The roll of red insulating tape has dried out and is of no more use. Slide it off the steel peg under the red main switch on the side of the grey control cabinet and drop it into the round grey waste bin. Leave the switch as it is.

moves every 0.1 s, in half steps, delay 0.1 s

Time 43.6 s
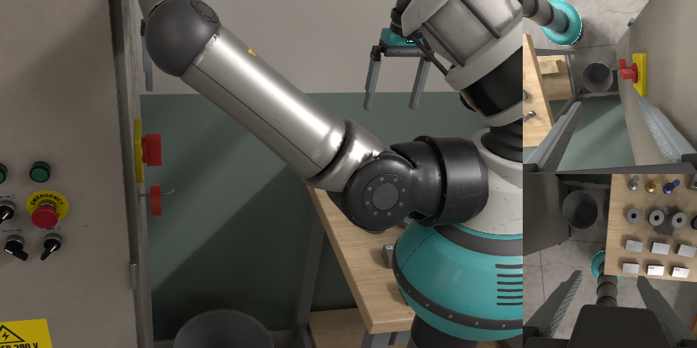C534 R566610478501600500598500518080e632563473 L467602465500600500402500481080e479554400

hold
L503502500499504501500
L513510498490516507500
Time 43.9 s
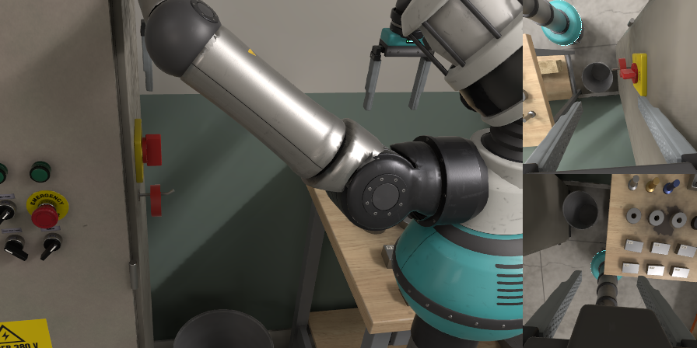C534 R566610478501600500598500518080e632563473 L467602465500600500402500483080e479554400

L528524494478536515500e509492528
L544540489462560522500e515492545
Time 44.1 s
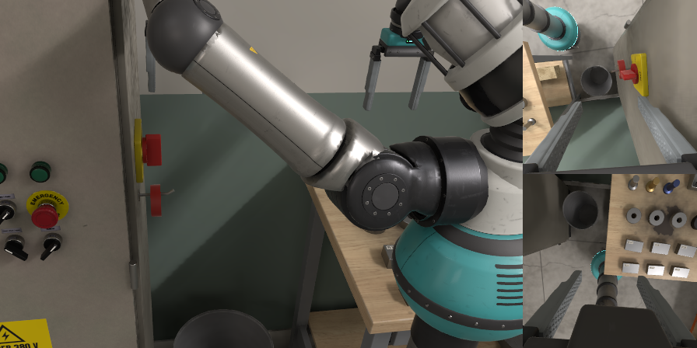C534 R566610478501600500598499518080e632562473 L470605464494600492400494495080e480553402

L552548483450580527500e523492560
L555552480441590527500e527496570
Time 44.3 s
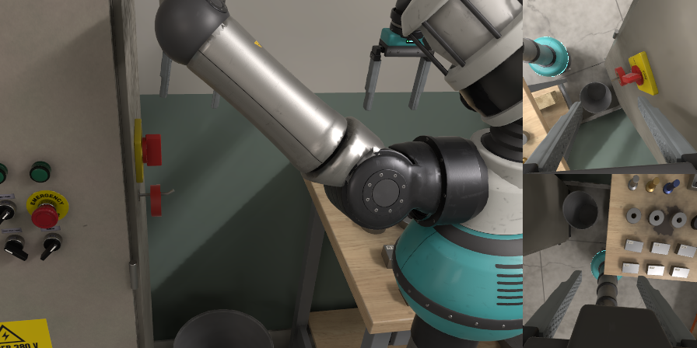C534 R566611478501600500598499518080e632563473 L475610463480595478404486526080e483552408

L553550482438594524500e526504574
L548544485441588518500e527508570
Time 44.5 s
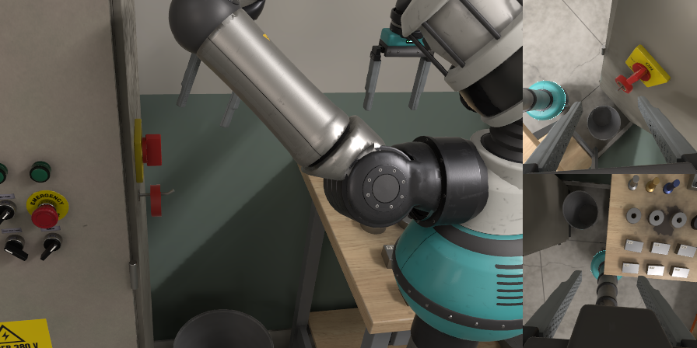C534 R566610478501600500598500518080e632563473 L481615461461586467421488561080e486553417

L539536488449574513500e523510557
L528526491465554508500e517512541
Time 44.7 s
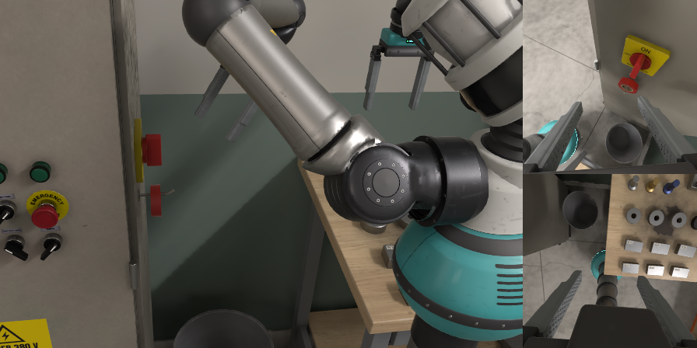C534 R566610478501600500598499518080e632563473 L486619459446576464443499582080e488554424

L515512495480530503500e508508521
hold
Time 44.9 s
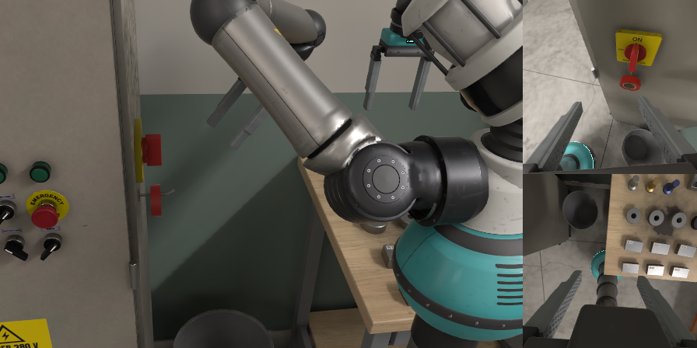C534 R566610478501600500598499518080e632563473 L488621459440572465454505589080e489555426

hold
L497510500501500501500
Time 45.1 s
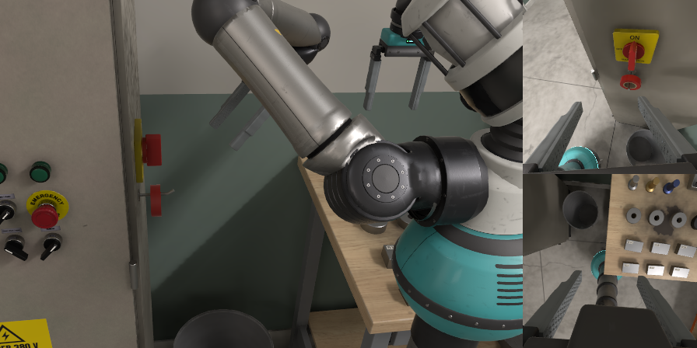C534 R566610478501600500598500518080e632563473 L488621459440572465455505589080e489555426

L493522502502502504500
L489538503502506507500
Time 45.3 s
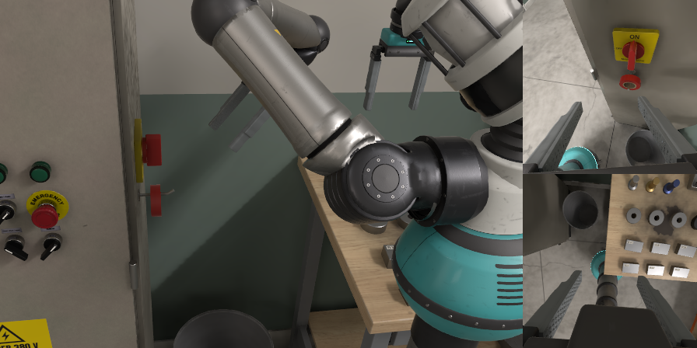C534 R566610478501600500598500518080e632563473 L487623459439572466455504589080e489555427

L483554506500510511500
L473570505502516518500
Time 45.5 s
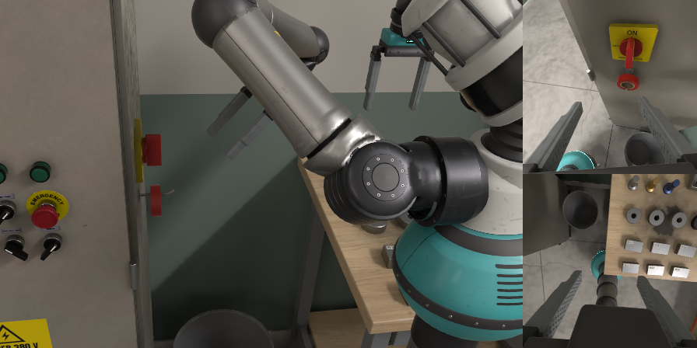C534 R566610478501600500598500518080e632563473 L486627459436570468457503590080e489556428

L465578505503520523500
L456578505503522523500
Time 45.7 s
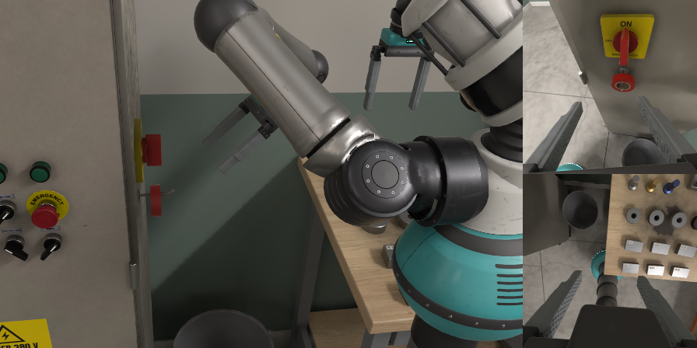C534 R566610478501600500598500518080e632563473 L482637460427563474465498594080e490561433

L449574504503522523500
L442562500503520520500
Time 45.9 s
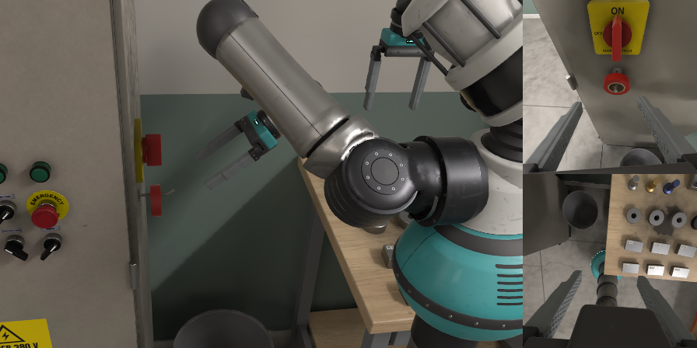C534 R566610478501600500598500518080e632563473 L478644460422558479471496596080e490563435

L441550499502516516500e482538505
L442540494e477532492
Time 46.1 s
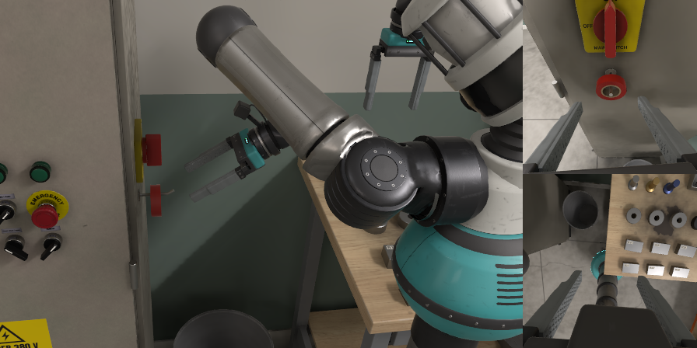C534 R566610478500600500598500518080e632562473 L470651460416552486480493598080e489569437

L446534493
L450530494
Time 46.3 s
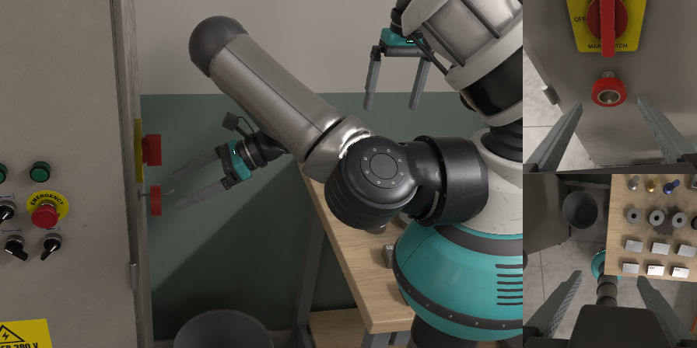C534 R566611478501600500598500518080e632563473 L464655459415551487480493598080e486572436

L456524494501500501500
L466520495
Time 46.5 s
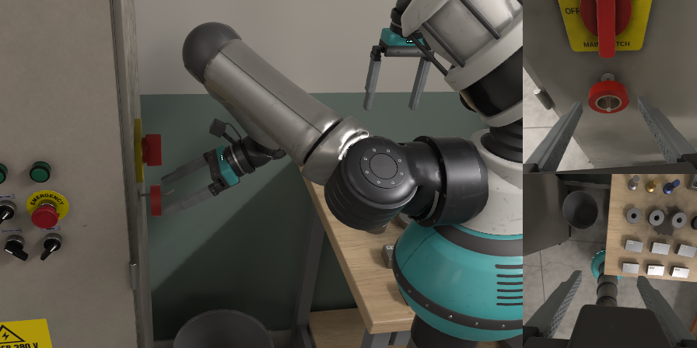C534 R566610478501600500598500518080e632563473 L459658459415551487481492598080e485573435

L473516496
L483510498
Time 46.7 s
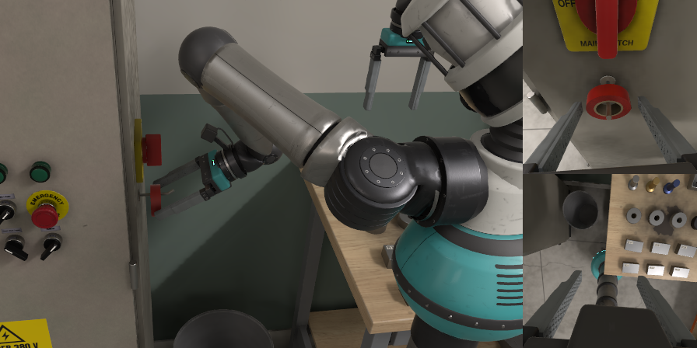C534 R566610478501600500598500518080e632563473 L456660458415550487480492598080e484575434

L490506499
hold
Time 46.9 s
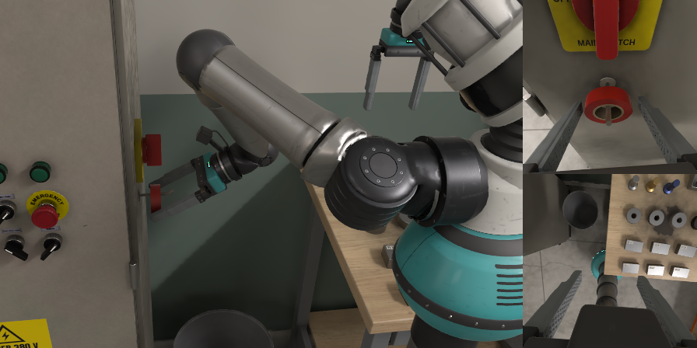C534 R566610478501600500598500518080e632563473 L455660458415550487481492598080e483575434

hold
L500500500500500500474
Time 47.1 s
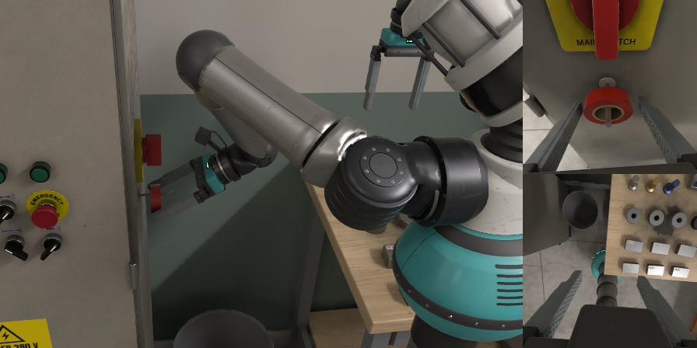C534 R566610478501600500598500518080e632563473 L454660458415550487481492598080e483575434

hold
hold
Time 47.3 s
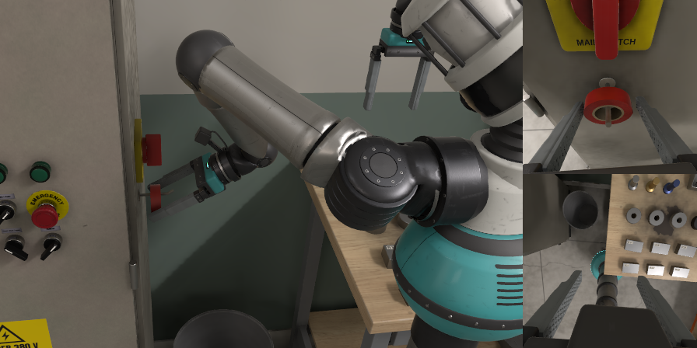C534 R566610478501600500598500518080e632563473 L454660458415550487481492598066e483575434

hold
hold
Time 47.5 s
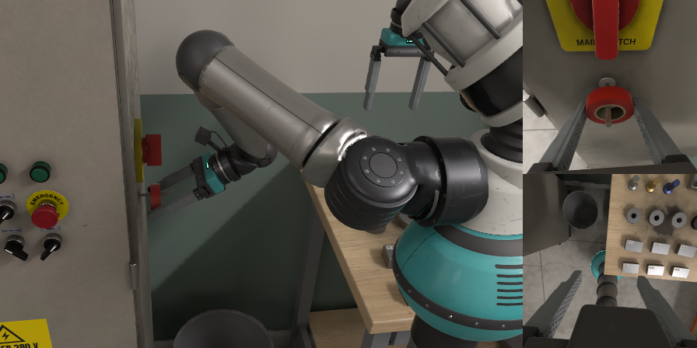C534 R566610478501600500598500518080e632563473 L454660458415550487481492598061e483575434

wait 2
L500500500500500500490
hold
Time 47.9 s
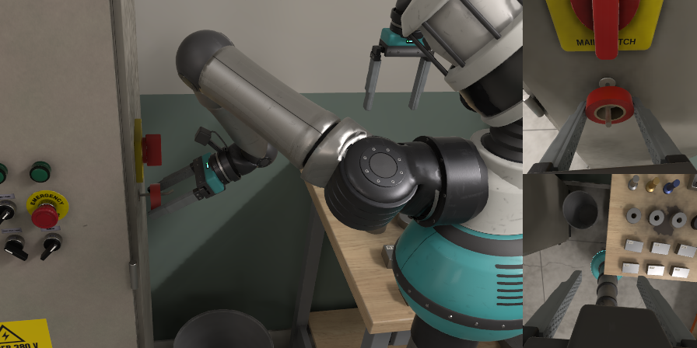C534 R566610478501600500598500518080e632563473 L454660458415551487481492598061e483575434

hold
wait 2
L503492500
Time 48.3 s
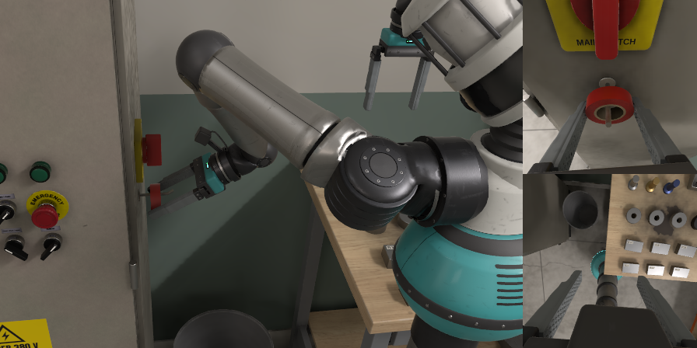C534 R566610478501600500598500518080e632563473 L454660458415551487481492598060e483575434

L503486500
L507482501
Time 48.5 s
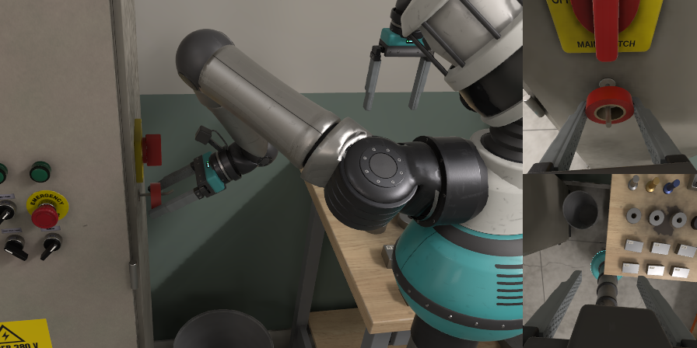C534 R566610478501600500598500518080e632563473 L455659458415551487481492598060e483574433

L513484501
L523486505
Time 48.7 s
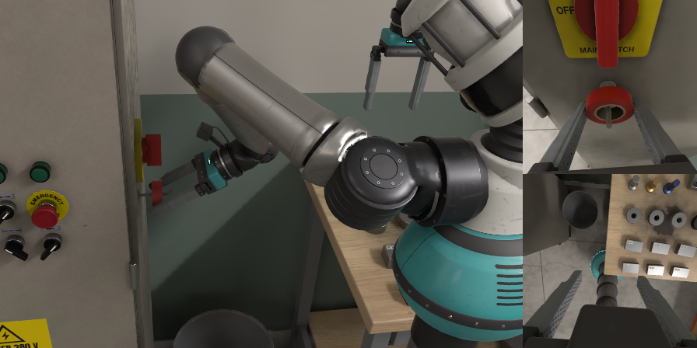C534 R566610478501600500598500518080e632563473 L456657458415551487481492598060e483573433

L531490505
L543496507
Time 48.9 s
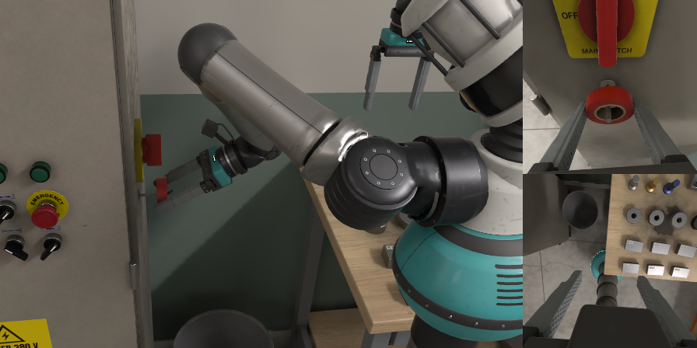C534 R566610478501600500598500518080e632563473 L459656459415551487481492598060e485572434

L551500507
L560500510
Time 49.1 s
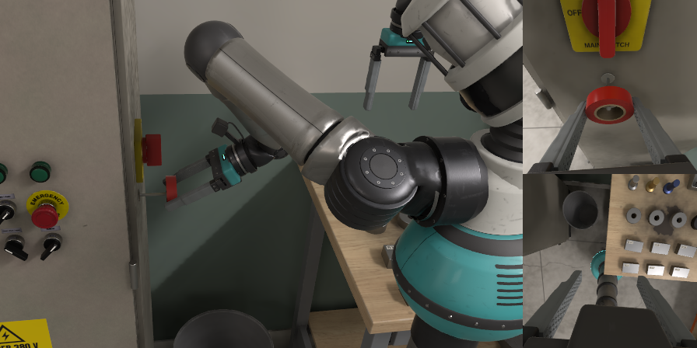C534 R566610478501600500598500518080e632563473 L465656460415550487481492598060e487572437

L564500511499502499500
L563502518496514493500
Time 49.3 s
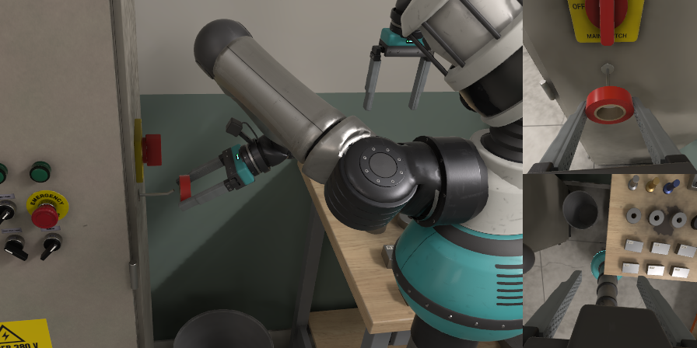C534 R566610478501600500598499518080e632563473 L472656461415551488481492598060e491573441

L557508527493526487500e513500512
L547510534491532486500e504500504
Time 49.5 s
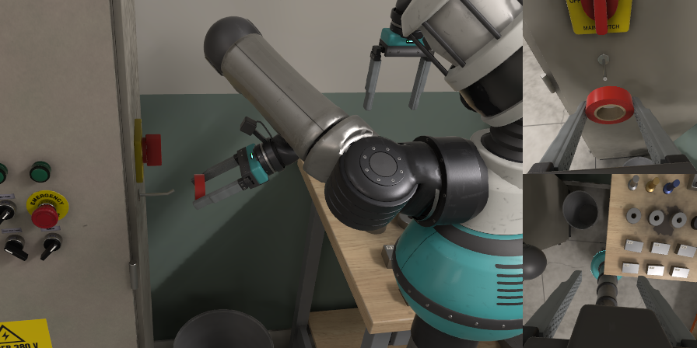C534 R566610478501600500598500518080e632563473 L478657464416554494490496599060e493572443

L536512540490534485500e499502499
L531512543490534485500e483512489
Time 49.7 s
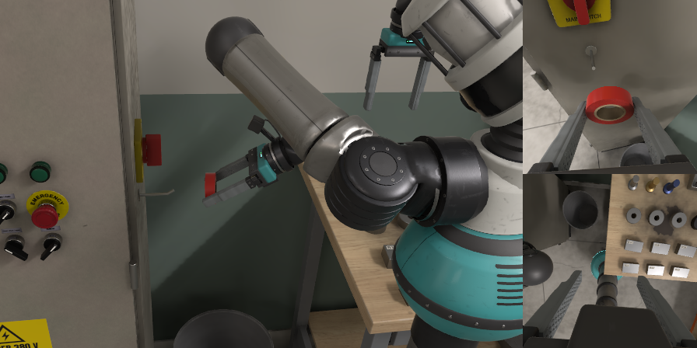C534 R566610478501600500598499518080e632563473 L483658468419559502503500600060e493573443

L526514542491534486500e481510488
L521514539491534486500e487502488
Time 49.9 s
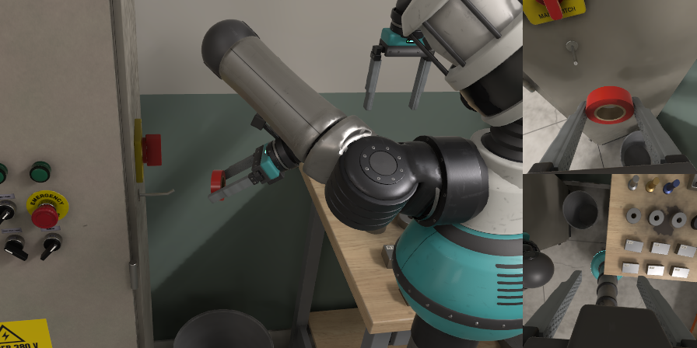C534 R566610478501600500598500518080e632563473 L485659473423563510515503599060e491574442

L519514541491534486500
L518514539490532485500
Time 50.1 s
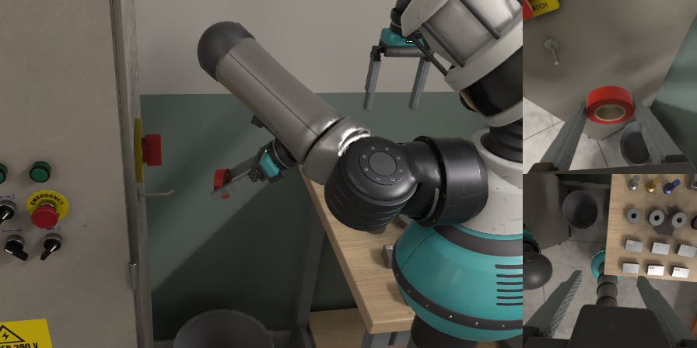C534 R566610478501600499598500518080e632563473 L487660476427566516525505597060e490574441

L515514539490532485500
L515516539491534486500
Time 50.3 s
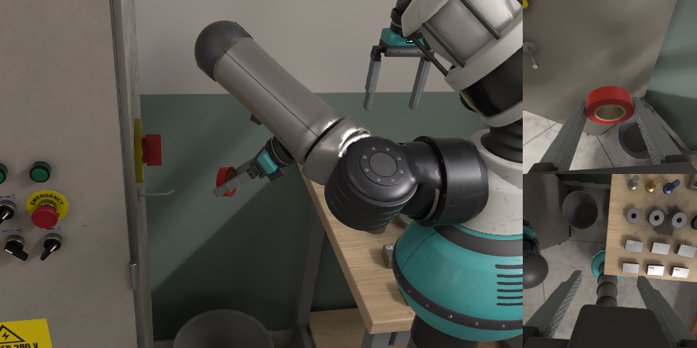C534 R566610478501600499598500518080e632563473 L489662480433571521537507593060e489573440

L515516539491534486500
L515516539491534483500
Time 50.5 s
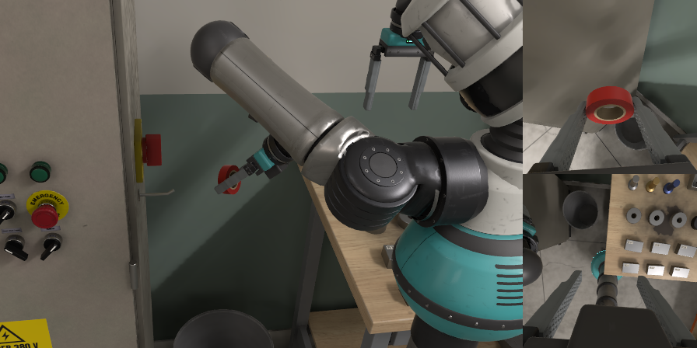C534 R566610478501600500598500518080e632563473 L491664486442576528552508585060e487573438

L515516539491532483500
L512518539491532486500
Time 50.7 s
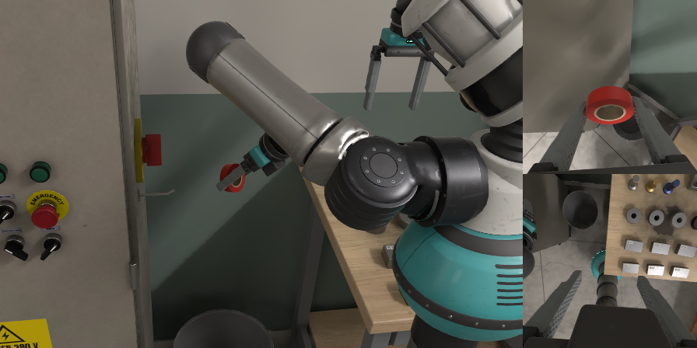C534 R566610478501600500598500518080e632563473 L492666490450581532562507578060e486573436

L512520539491534486500
L512522539490534485500
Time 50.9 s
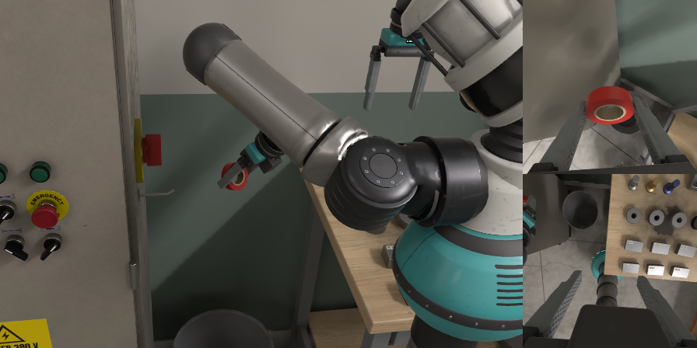C534 R566610478501600500598500518080e632563473 L493668493456583534569507572060e485573435

L512524539490534485500
L512530539490534485500
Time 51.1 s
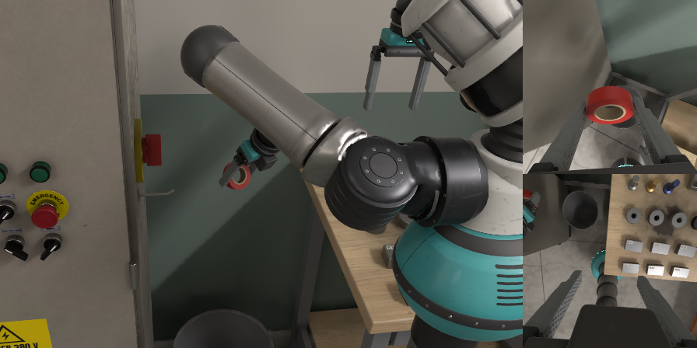C534 R566610478501600500598500518080e632563473 L495670498466587536578505562060e485574435

L511534538491532486500
L508532530494524489500
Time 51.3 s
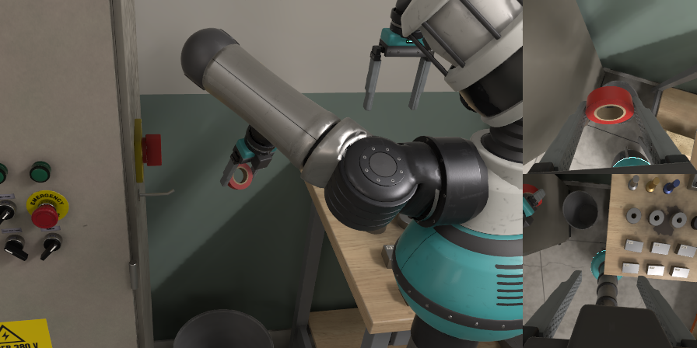C534 R566610478501600500598500518080e632563473 L496674502475590536585502552060e485575436

L503524517497516494500
L502512507
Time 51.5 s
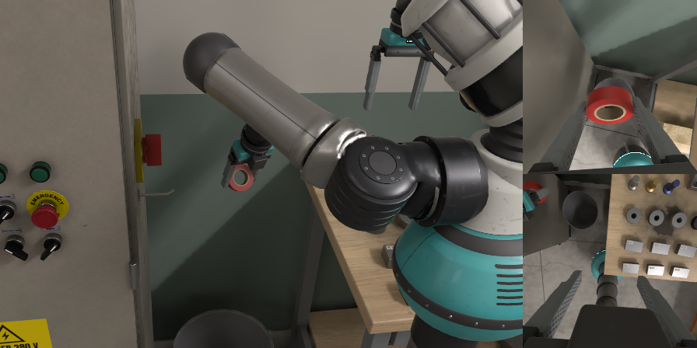C534 R566610478501600500598500518080e632563473 L496677505481591536589500545060e485577437

L501504501500502500500
hold
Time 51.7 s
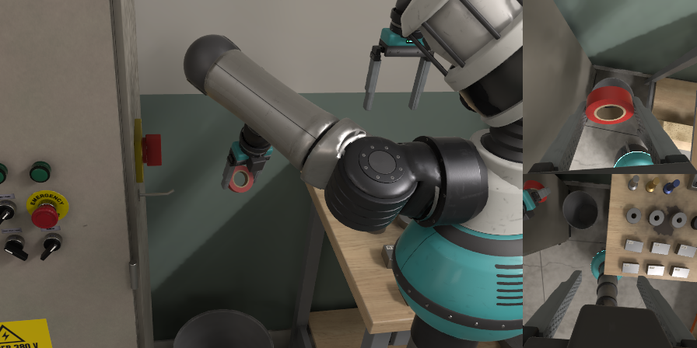C534 R566610478501600500598500518080e632563473 L497678505482591537590500543060e485578438

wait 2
R500504500 L499504499
R500512500e500510500 L499510499e501508501
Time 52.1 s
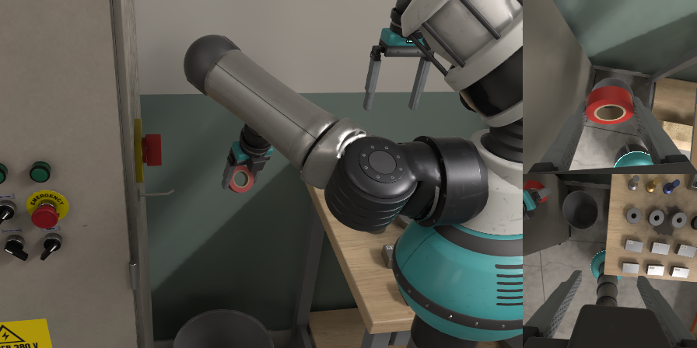C534 R566610478501600500598500518080e632563473 L497678505482591537590500543060e485578438

R500520500e500522500 L500520500e501518499
R500528500e500530500 L500528500e500528500
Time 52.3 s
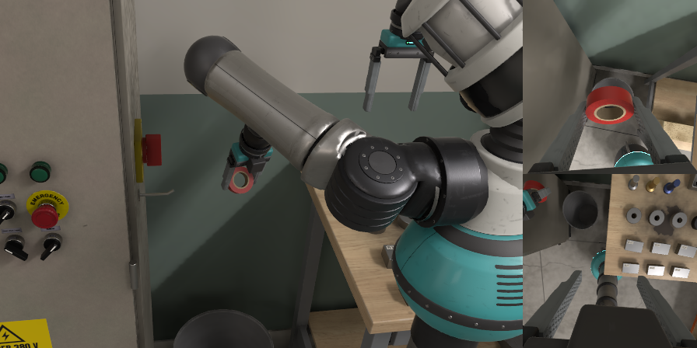C534 R566612478501600500598500518080e632565473 L496680505482591536590500543060e486580438

R500534500e500534500 L500534500e500534500
R500542500e500540500 L500540500e500538500
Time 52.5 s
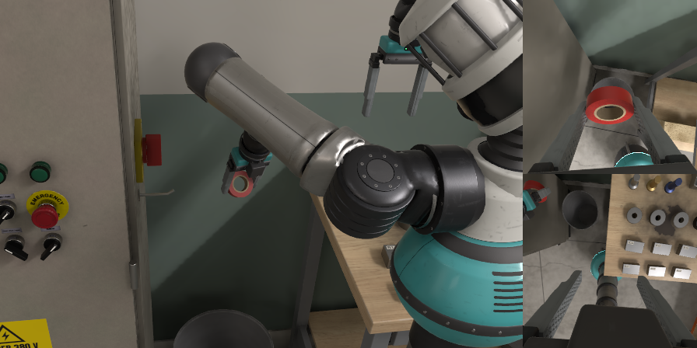C534 R566616478501600499598500518080e632569473 L496683505482591536590500543060e486584438

R500550500e501546501 L500550500e501546501
R500554500e501548501 L500552500e502548504
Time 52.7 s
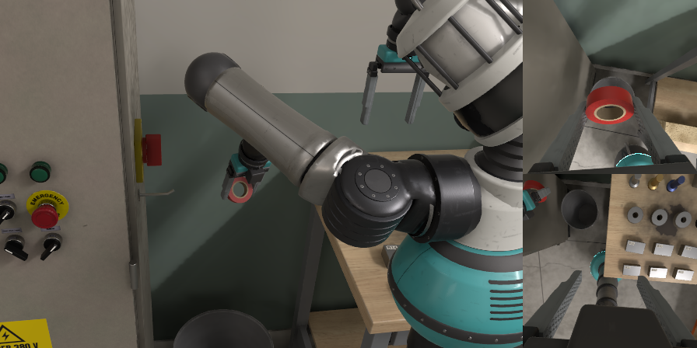C534 R566621478501600500598500518080e632574473 L496688505482591536590500543060e486589438

R500546500e501544501 L501546501e500544500
R500538500e500540500 L500540500e499540499
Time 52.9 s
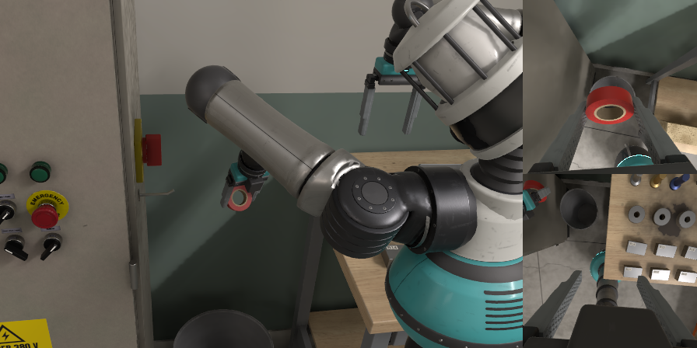C534 R566625478501600499598500518080e632576474 L496693505482591536590500543060e486592438

R500538500e500540500 L500538500e499538499
R500540500e500540500 L500540500e500540500
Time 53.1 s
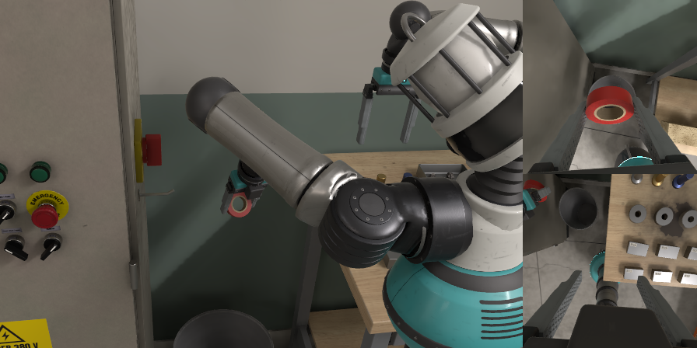C534 R566631478501600499598500518080e632583474 L496698505482591536590500543060e486598438

R500540500e500540500 L501540499e500540500
R500540500e500540500 L501540499e500540500
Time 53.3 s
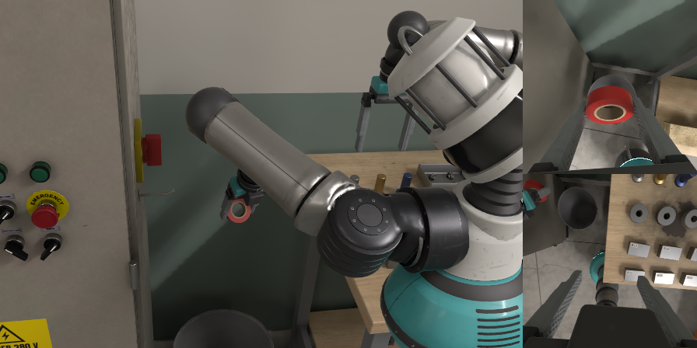C534 R566635478501600500598500518080e632587474 L496703505482591536590500543060e486603439

R500540500e500540500 L500540500e500540500
R500538500e500540500 L500538500e499540499
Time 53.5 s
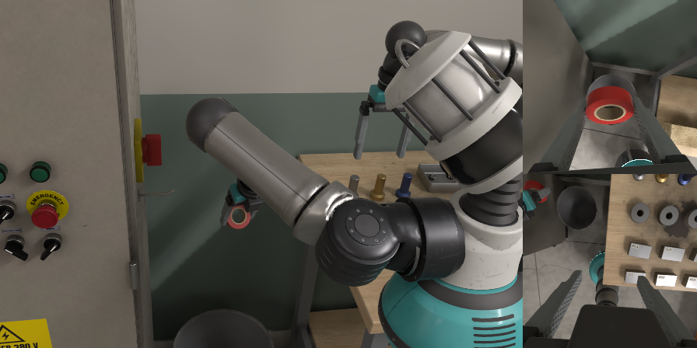C534 R566640478501600500598500518080e632592474 L496707505482591536590500543060e486607439

R500538500e500538500 L500538500e499538499
R500538500e500538500 L500538500e500538500
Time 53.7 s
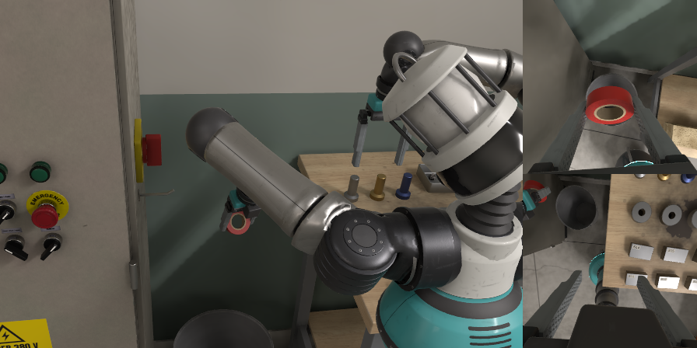C534 R566644478501600500598500518080e632596474 L496711505482591536590500543060e486611438

R500538500e500538500 L500538500e500538500
R500538500e500538500 L500538500e500538500
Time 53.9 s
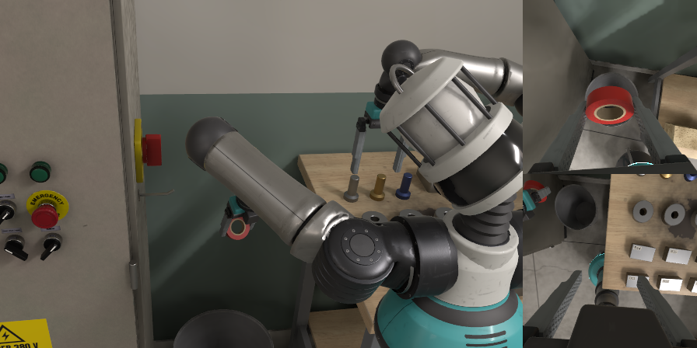C534 R566648478501600500598500518080e632600474 L496715505482591537590500543060e486616438

R500538500e500538500 L500538500e500538500
R500538500e500538500 L500538500e500538500
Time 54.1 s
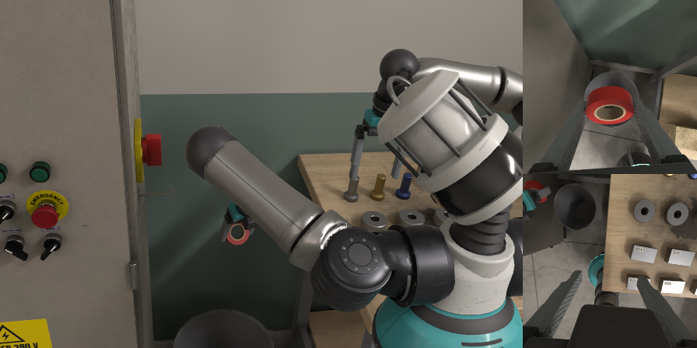C534 R566652478501600500598500518080e632604474 L496720505482591536590500543060e486620438

R500540500e500540500 L500540500e500538500
R500540500e500540500 L500540500e500540500
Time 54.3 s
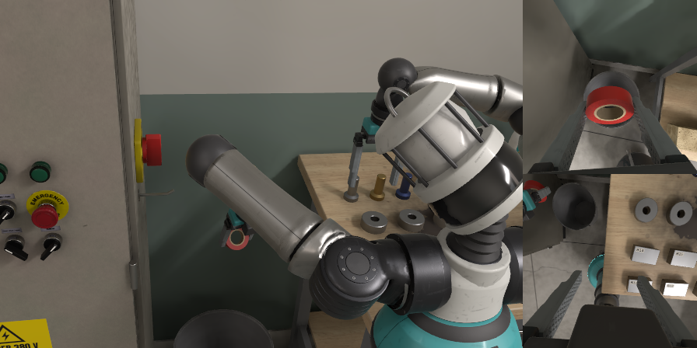C534 R566655478501600500598500518080e632607474 L496723505482591536590500543060e486622438

R500540500e500540500 L500540500e500540500
R500538500e500540500 L500538500e499538499
